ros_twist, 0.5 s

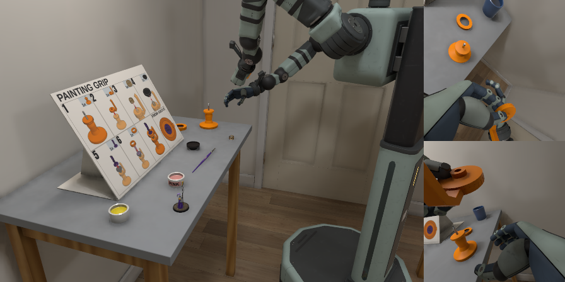R 530 143 872, -25 87 -42, 96 27 -1, 48, tips 13 9 105, 18 70 106, 3 70 105, -10 70 102. L 509 138 992, 58 -80 -14, -28 -36 89, 3, tips 12 -30 105, 20 -45 105, 7 -45 105, -9 -36 46. Base. Camera -314 1152 1258, 64 -66 -40, -72 -69 0

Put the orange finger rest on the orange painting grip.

right_twist: {linear: {x: -0.005, y: -0.002, z: 0.003}, angular: {x: 0.00, y: 0.00, z: 0.00}}
right_gripper: {position: 0.048}
right_thumb: {thumb_x: 0.000, thumb_y: 0.000, thumb_z: 0.000}
right_index: {index_x: 0.000, index_y: 0.000, index_z: 0.000}
right_middle: {middle_x: 0.000, middle_y: 0.000, middle_z: 0.000}
right_ring: {ring_x: 0.000, ring_y: 0.000, ring_z: 0.000}
left_twist: {linear: {x: -0.006, y: -0.001, z: 0.003}, angular: {x: 0.00, y: 0.00, z: 0.00}}
left_gripper: {position: 0.000}
left_thumb: {thumb_x: 0.000, thumb_y: 0.000, thumb_z: 0.000}
left_index: {index_x: 0.000, index_y: 0.000, index_z: 0.000}
left_middle: {middle_x: 0.000, middle_y: 0.000, middle_z: 0.000}
left_ring: {ring_x: 0.000, ring_y: 0.000, ring_z: 0.000}
cmd_vel: {linear: {x: 0.071, y: 0.059}, angular: {z: 0.187}}
